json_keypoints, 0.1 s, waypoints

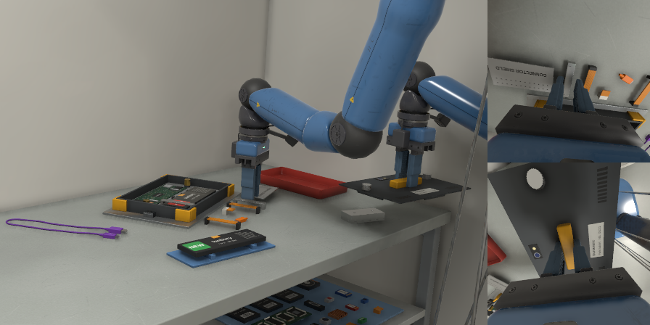R 395 112 954, 0 0 -100, -81 -58 0, 21. L 460 450 894, -1 0 -100, -91 41 1, 23. Base. Camera -1106 594 1317, 97 -8 -22, -7 -100 6
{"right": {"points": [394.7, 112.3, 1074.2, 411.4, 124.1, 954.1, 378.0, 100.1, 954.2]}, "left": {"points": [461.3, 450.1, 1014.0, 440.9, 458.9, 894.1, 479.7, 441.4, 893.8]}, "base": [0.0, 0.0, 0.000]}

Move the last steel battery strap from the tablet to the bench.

{"right": {"points": [395.0, 113.2, 1074.1, 403.2, 118.7, 954.1, 386.9, 107.1, 954.1]}, "left": {"points": [451.4, 461.1, 1034.0, 431.6, 469.5, 914.0, 470.4, 452.1, 913.9]}, "base": [0.0, 0.1, 0.000]}
